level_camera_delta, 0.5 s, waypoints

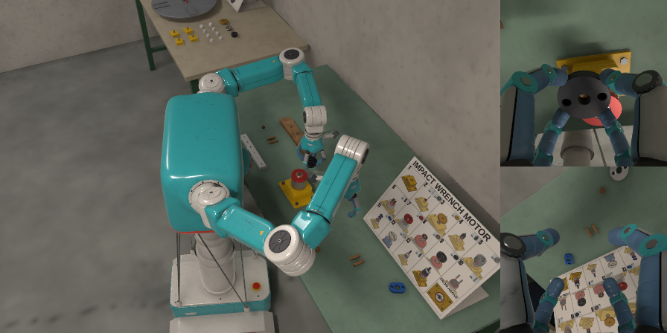R 235 995 775, 0 100 0, 78 0 62, 65, tips 0 -39 123, 39 0 123, 0 39 123, -39 0 123. L 201 1191 1136, 1 100 0, 88 -1 -48, 47, tips 0 30 123, 29 0 123, 0 -30 123, -31 0 123. Base. Camera 1329, -1 73 68, 100 2 0

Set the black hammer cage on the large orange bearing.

R500500500500500500499t500500500i500500500m500500500r501500500 L460498464500507500485t500488496i484500494m500517494r516500495 B500500500
